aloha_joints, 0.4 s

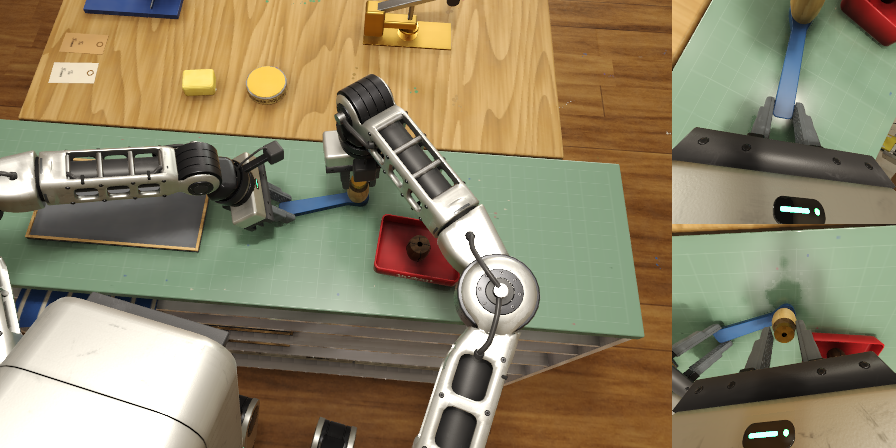R joints 102 11 -97 60 -78 92 -153, 546 -58 72, 0 0 -100, 36 -93 0, 33. L joints 107 38 -114 103 102 -43 -3, 488 57 17, 24 -47 -85, -89 -45 0, 27. Torso joints 353. Base. Camera 140 -127 843, 38 10 -92, 26 -97 0
[1.861, 0.657, -1.982, 1.801, 1.773, -0.748, -0.049, 0.25, 1.779, 0.194, -1.685, 1.046, -1.360, 1.608, -2.668, 0.30, 0.353, 0.000, 0.000, 0.000]

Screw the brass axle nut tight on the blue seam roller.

[1.861, 0.657, -1.983, 1.801, 1.771, -0.748, -0.046, 0.00, 1.780, 0.195, -1.684, 1.046, -1.357, 1.608, -2.767, 0.00, 0.353, 0.000, 0.000, 0.000]
